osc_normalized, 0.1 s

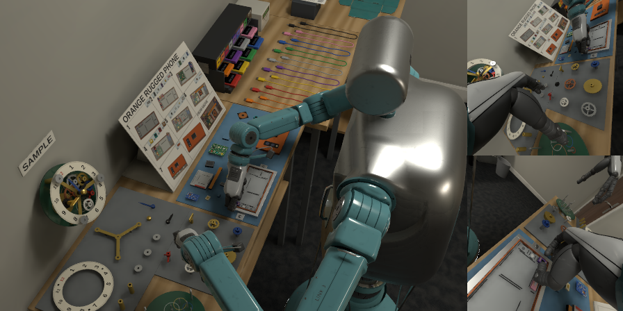R 417 6 15, 0 0 -100, 4 100 0, 9, tips 18 30 106, 18 64 108, 7 44 74. L 422 302 149, 0 0 -100, -77 64 0, 96, tips 15 12 123, 21 -106 124, 4 -106 125. Base. Camera 88 891 1253, 24 -64 -73, -94 -34 -1

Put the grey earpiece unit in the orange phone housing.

[0.045, -0.045, 0.033, 0.000, 0.000, 0.056, 0.79, 0.000, 0.000, 0.000, 0.000, 0.000, 0.000, 0.000, 0.000, 0.000, 0.000, 0.000, 0.000, 0.000, 0.000, 0.000, -1.00, 0.000, 0.000, 0.000, 0.000, 0.000, 0.000, 0.000, 0.000, 0.000, 0.000, 0.000, 0.000]
